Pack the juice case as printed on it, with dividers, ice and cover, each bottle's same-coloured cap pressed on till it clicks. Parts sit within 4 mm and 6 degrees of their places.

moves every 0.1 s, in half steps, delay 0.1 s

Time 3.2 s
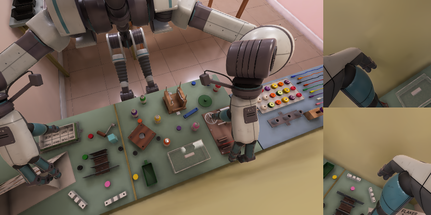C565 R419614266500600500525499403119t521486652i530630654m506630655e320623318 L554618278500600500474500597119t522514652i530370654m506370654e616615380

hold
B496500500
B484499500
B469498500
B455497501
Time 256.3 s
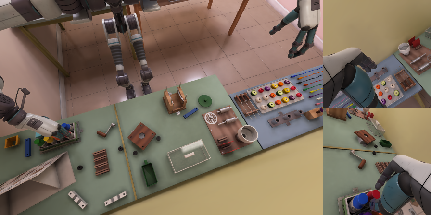C565 R382671296501600498589498455015t522533653i524583655m509555583e283604389 L634612378500600500474500597119t522514652i530370654m506370654e606588510

R500430500m500500503
R501436502m500500503
R500460500m499500503
hold
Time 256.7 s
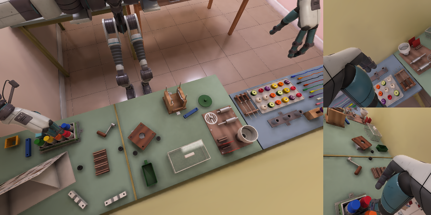C565 R383657296501600498589498455016t522533653i523584655m509555588e283602390 L634612378500600500474500597119t522514652i530370654m506370654e606588510

Rm500500503
Rm500500502
hold
Rt500495502i500507502m500500505
Rt499481503i501522503m499504525
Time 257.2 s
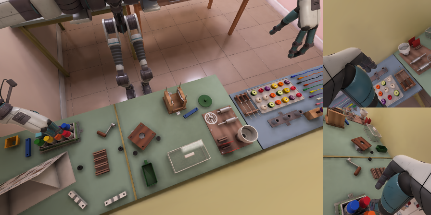C565 R382657296501600498589498455016t522533653i523584655m508555592e283602390 L634612378500600500474500597119t522514652i530370654m506370654e606588510

Rt500468502i503533501m497530552
Rt501464498i505532498m496558554
Rt501471496i506525496m498569535
Rt500483496
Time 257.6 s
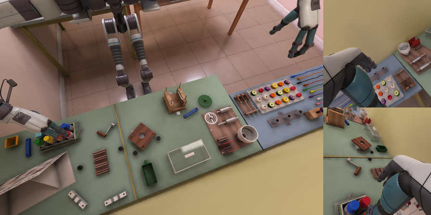C565 R382657296501600498589498455074t521503656i525616657m506580643e283602390 L634612378500600500474500597119t522514652i530370654m506370654e606588510

Rm501523501
Rm501508500
hold
Rt500504501m500499500
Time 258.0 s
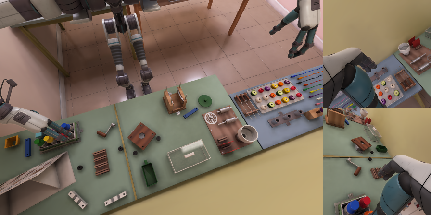C565 R383657296501600498589498455119t521487652i529629654m506629654e283602390 L634612378500600500474500597119t522514652i530370654m506370654e606588510

R519500496500502500500t500509502i500497501m500494500
R546500491500506500500t500512501i500493501m500491500
R575502487500510500500t500513501i500490501m500490500
R597504484500514500500t500511500i500490500m500489500e536502437
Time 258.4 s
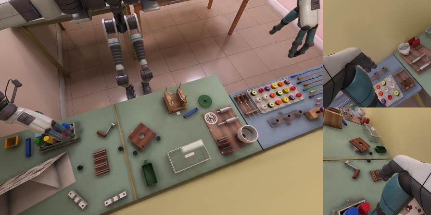C565 R389657294501600498588498452105t521497653i529623655m506623655e285602387 L634612378500600500474500597119t522514652i530370654m506370654e606588510

R607506481500516500500t500511500i500490500m500489500e548498423
R607504481500516500500t500511500i500490500m500489500
R607504481500516500500t500511500i500490500m500489500
R607502481499514498500t500511500i501490500m500489500
